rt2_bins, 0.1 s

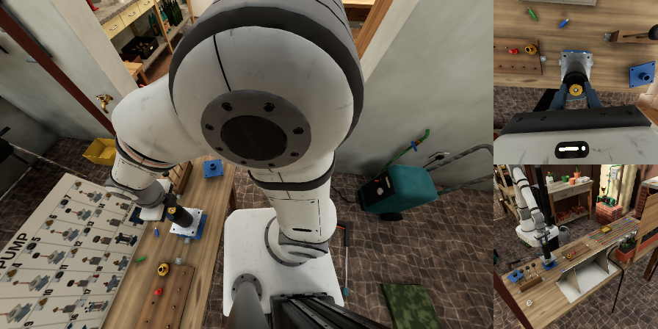R 159 389 242, -1 0 -100, 100 -6 -1, 33. Base. Camera -9 146 788, 52 -3 -85, -5 -100 0

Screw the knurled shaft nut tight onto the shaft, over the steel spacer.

0 128 128 128 128 128 160 166 128 128 128
